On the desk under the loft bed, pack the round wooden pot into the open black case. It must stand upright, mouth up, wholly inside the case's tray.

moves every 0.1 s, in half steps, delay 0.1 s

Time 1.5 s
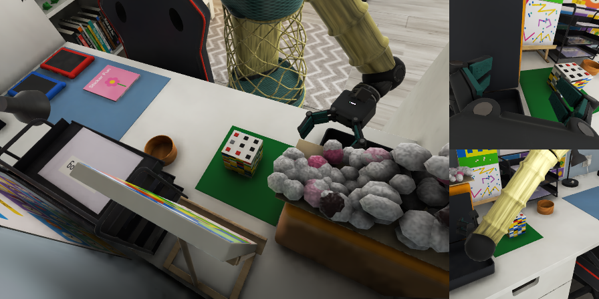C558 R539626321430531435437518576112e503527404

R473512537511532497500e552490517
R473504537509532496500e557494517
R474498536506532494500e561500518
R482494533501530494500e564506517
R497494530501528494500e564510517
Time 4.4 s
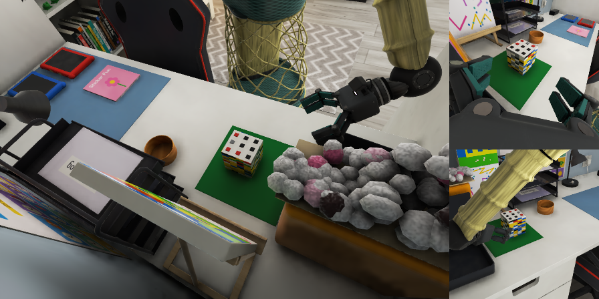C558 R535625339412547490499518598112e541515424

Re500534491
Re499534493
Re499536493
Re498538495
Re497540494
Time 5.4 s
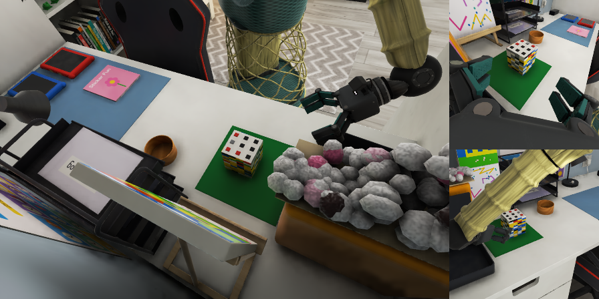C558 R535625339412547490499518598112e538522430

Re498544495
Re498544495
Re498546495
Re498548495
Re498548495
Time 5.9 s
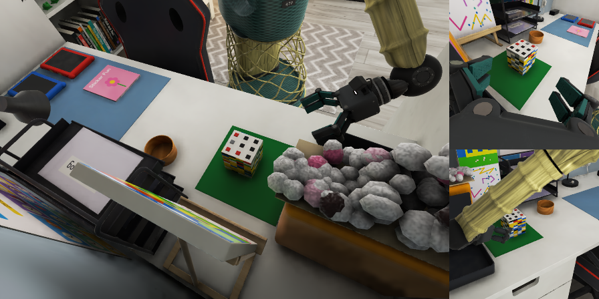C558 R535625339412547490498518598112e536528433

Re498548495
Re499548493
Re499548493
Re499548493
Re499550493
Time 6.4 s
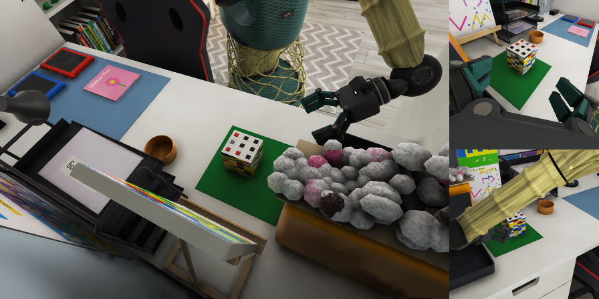C558 R535625339412547490498518598112e534534437

Re499550493
Re502550492
R501500503e502548492
Re502546488
Re503542486
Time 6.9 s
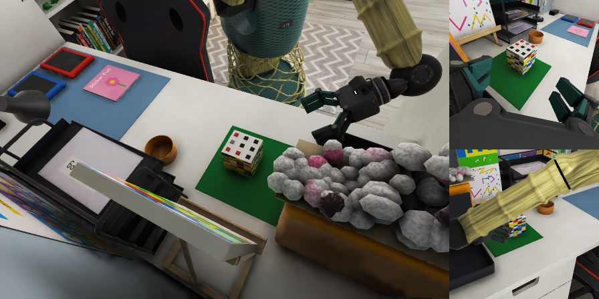C558 R535625339412547490499518598112e532541441

Re503538486
Re504536484
R501502503e505534482
Re505532482
hold
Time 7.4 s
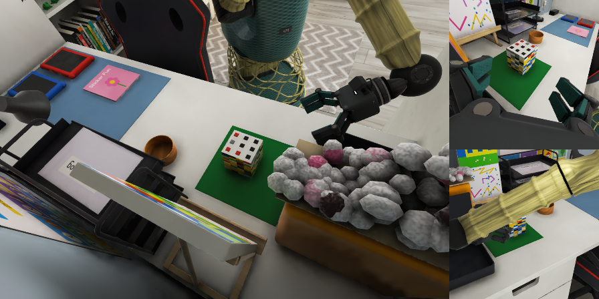C558 R535625339412547490499518598112e531546443

hold
hold
hold
R499502502
R491500500
R472498494502498496500e495516484
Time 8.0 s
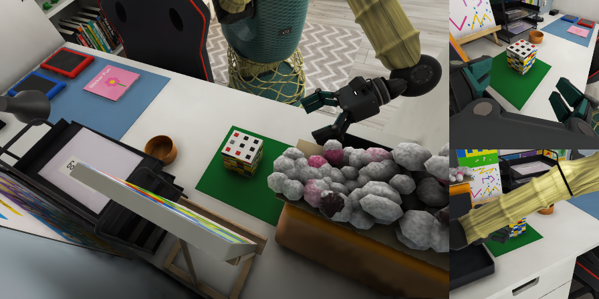C558 R535625339412546490499518598112e531547443

R445498488505494496500e485506490
R416496486507490495500e473496492
R391494483508488493500e461486497
R369494485510486490500e452480501
R352496491513484489500e444476506
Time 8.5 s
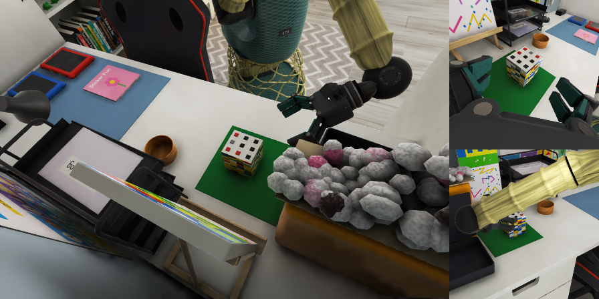C558 R517625335415551487493513599112e524542446

R340498501513482489500e435472510
R335504510512480486500e431472514
R335508521510478485500e429472518
R340514533510478485500e430474519
R354520541510480485500e433480518
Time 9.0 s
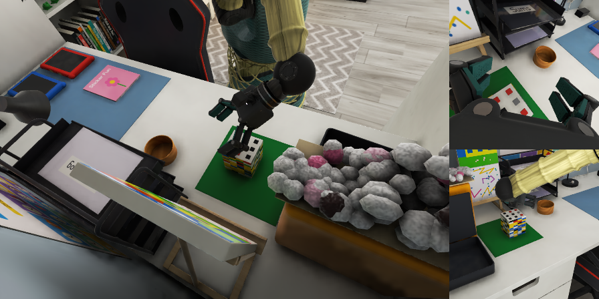C558 R473625335424562480476502597112e505530454

R375524545508482486500e434484516
R401522544507482488500e438488514
R430518539505484491500e443490512
R462516532503488495500e447494505
R477510526502494496500e449500497
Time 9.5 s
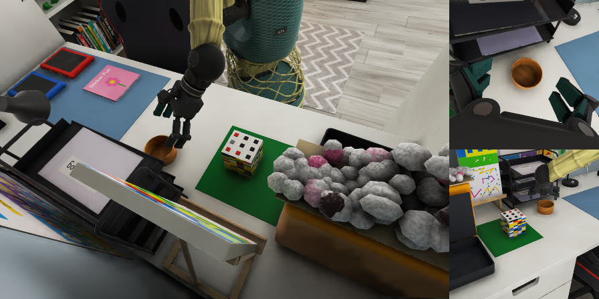C558 R437632346438573473460500592112e491523464

R481506517502496496500e453504490
Re460506485
hold
hold
hold
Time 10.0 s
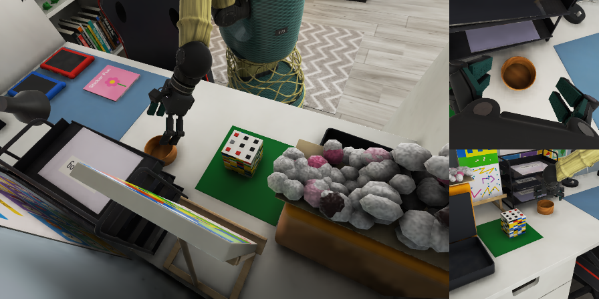C558 R433634350441575471456500590112e488522466

R500500500
hold
hold
R503500499
hold
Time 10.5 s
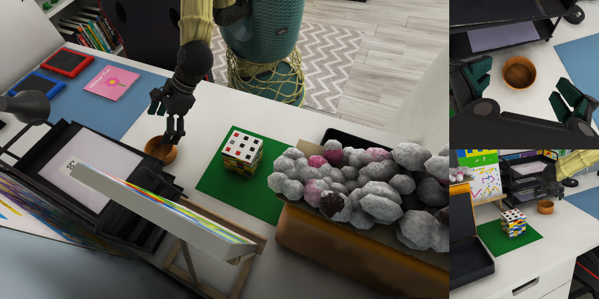C558 R433633349440575471456500590112e488522467

hold
R502502501
R501516498
R501532494
R494546490
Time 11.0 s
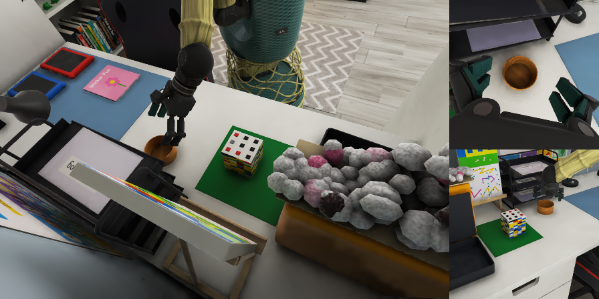C558 R433636349441575471456500590112e489523465

R484554487
R478556486
R475552486
R476542489
R479534493
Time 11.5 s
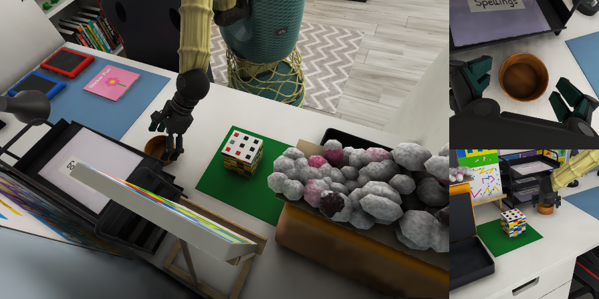C558 R428650345440575472457499590112e489528454

R485524494
R491516495
hold
hold
hold
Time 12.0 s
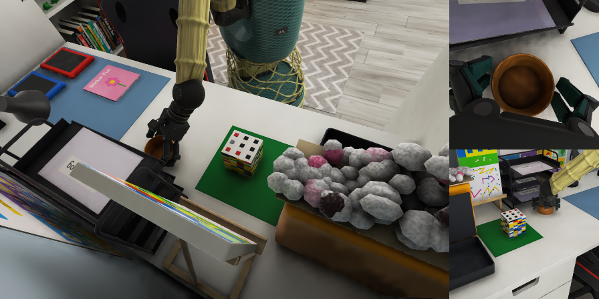C558 R424655343441575471456500590112e488531449

R502500501500500500470
hold
hold
hold
hold
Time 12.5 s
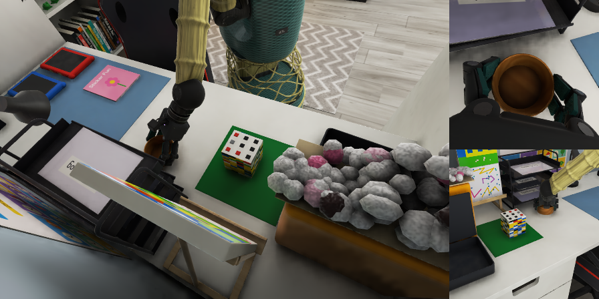C558 R424655343441575472456500590094e488531449

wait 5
R504502500
hold
hold
R502502501
hold
R502498501
R505484503
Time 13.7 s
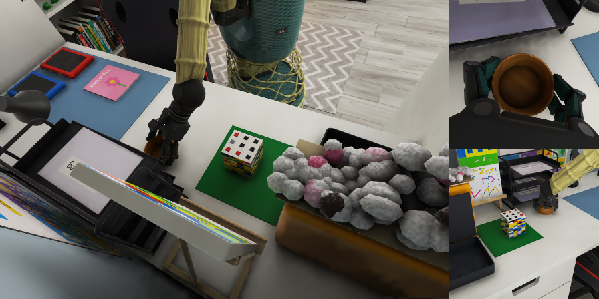C558 R424655343441575472456500590094e488531449

R510464503
R519436503
R528414504
R538406505e469478540
R551408503e479482534
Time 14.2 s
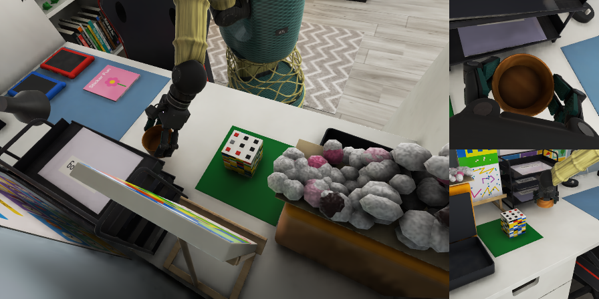C558 R429639344441575471456500590094e486526458

R567418498e484488525
R581430494
R592448491500496500500
R601464487499490502500
R605480487500486500500
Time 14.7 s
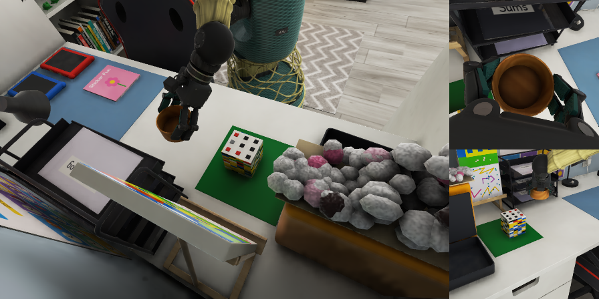C558 R450620343441575470454500589094e491521469

R607492484500482500500
R607498484498478499500
R610500483498476499500e499504490
R610498483501472498500e494504490
R607500484501470498500e486502488
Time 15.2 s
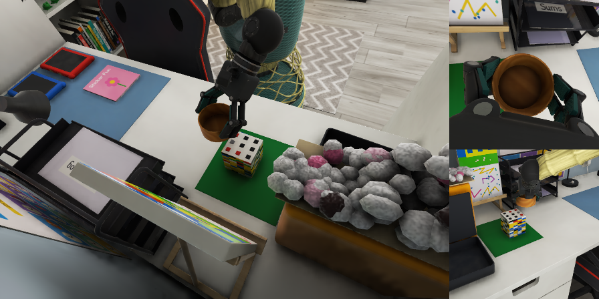C558 R479618339448575459438500579094e500521471

R607502484498470499500
R609502485498468499500
R610502483500468500500
R607502484501468498500
R608506482501468498500
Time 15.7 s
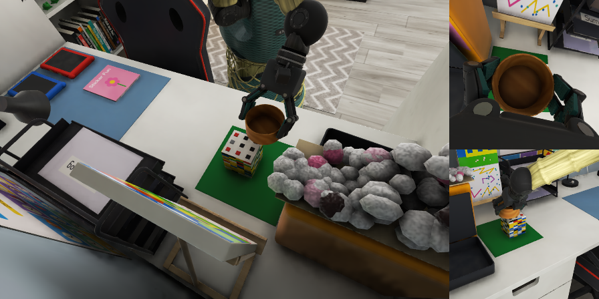C558 R509618334461575446418499558094e504522471

R607508479498470499500e486512472
R607514476498472499500e494516465
R606520474498474499500e494520458
R601524471501478498500e499524452
R599530470501482498500e506528448
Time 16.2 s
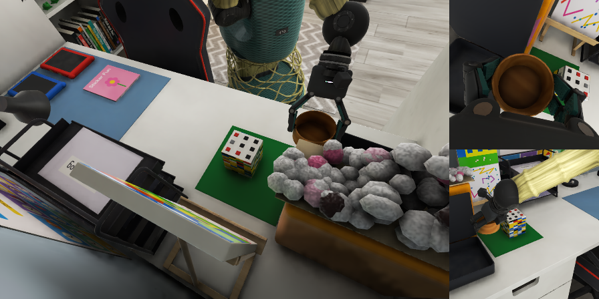C558 R538622328477575438406499535094e509526464

R594534470498486499500
R588538469498490499500
R575536471
R557532475
R539522483
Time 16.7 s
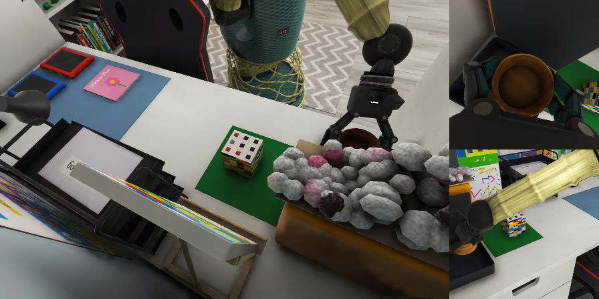C558 R562632319482575437403499526094e520535452

R518512492
R497500501
hold
R495496504
hold
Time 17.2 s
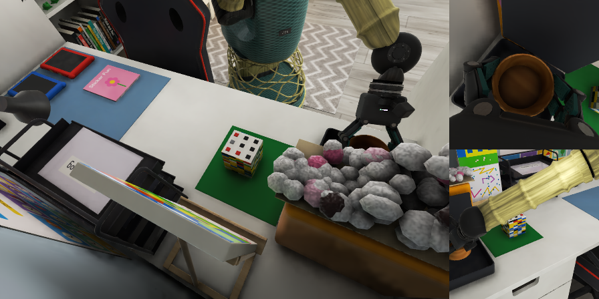C558 R566634317483575436403501526094e521537450

R508504502
hold
R504508500
R499520497
R493534496
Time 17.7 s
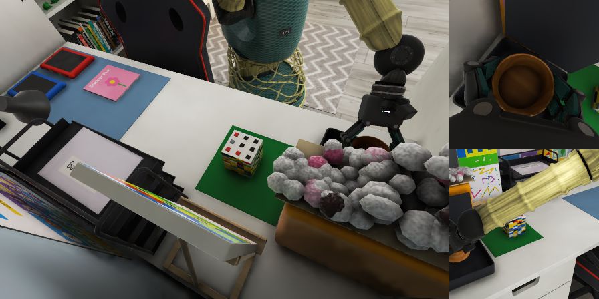C558 R568636316483575436403500526094e522538450

R493546496
R498552499e529536468
R502548501
R504538502
R499532502
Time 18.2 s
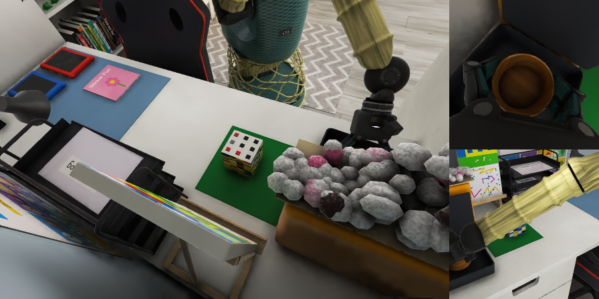C558 R567649315483575436403500526094e527542447

R500524504
R503518504
R503512504
hold
hold
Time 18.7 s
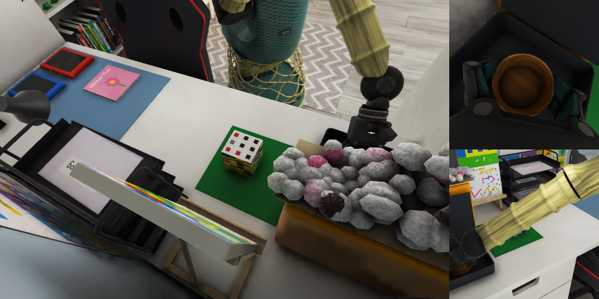C558 R567654315483575436403500526094e530544445

R501502503500500500518
hold
hold
hold
R501492507
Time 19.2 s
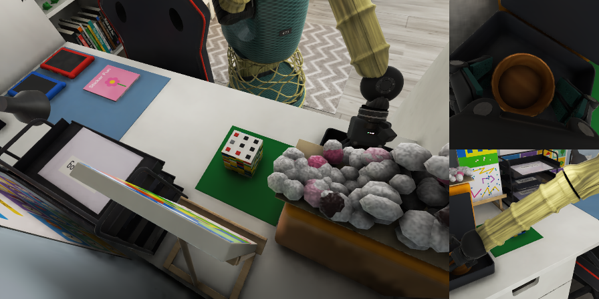C558 R567654315483575436403500526112e530544445

R505480516
R509458530497500501500
R513436543496500500500
R515424552493500501500
R513420555489500503500
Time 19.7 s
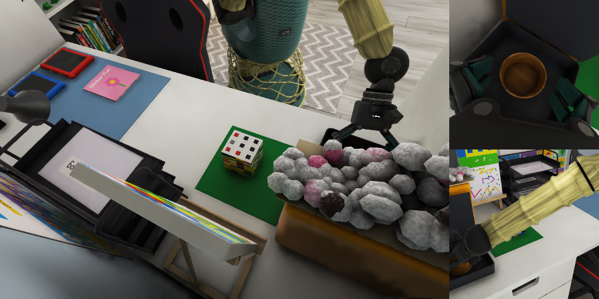C558 R569643322483574435403501526112e529539452

R515426552488500505500e504476543
R514434544491500504500e496482528
R508450534495500502500e497492514
R507466524497500501500e499500502
R505480516e500506488
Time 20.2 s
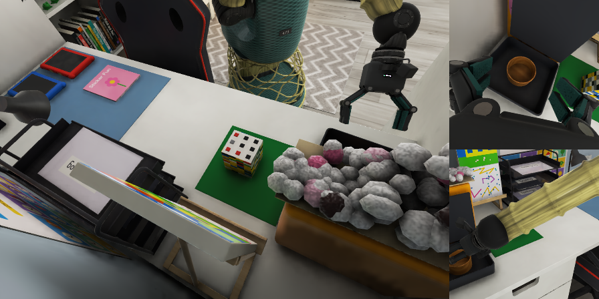C558 R571627333481568429403500525112e529529470

Re501510478
hold
R502500501
hold
R501500503
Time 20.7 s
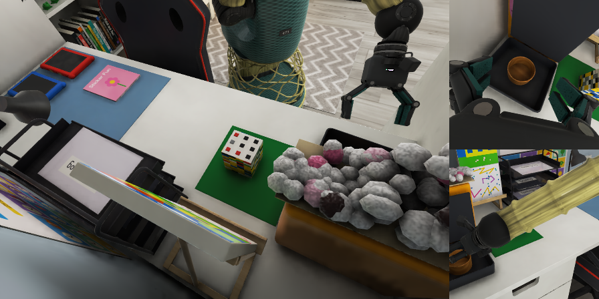C558 R572624335481567429403500525112e528528472

hold
hold
hold
hold
hold
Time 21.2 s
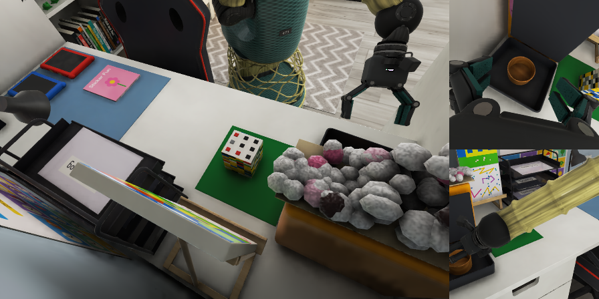C558 R572624335481567429403500526112e528528472

hold
hold
hold
hold
hold
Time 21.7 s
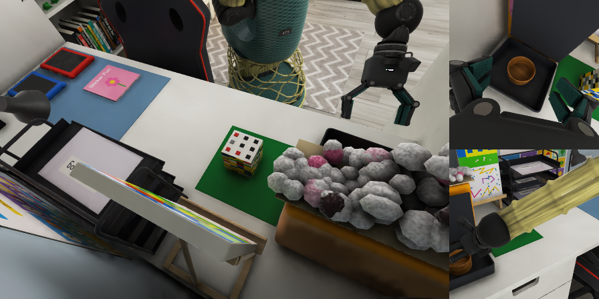C558 R572624335481567429403500526112e528528472

done
